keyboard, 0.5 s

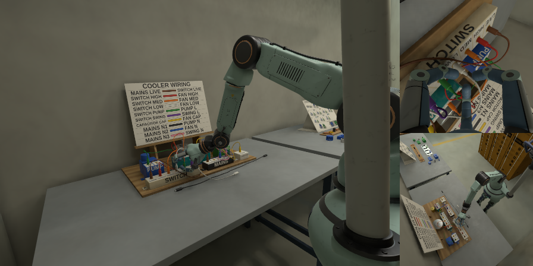R -123 340 895, -80 52 29, -47 -85 22, 26, tips 0 -24 134, 17 10 133, -17 10 132. Base. Camera 1227, -1 22 98, 100 6 0

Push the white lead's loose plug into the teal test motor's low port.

> d55 r49 s20 q7 l7 x3 thumb 0 6 -2
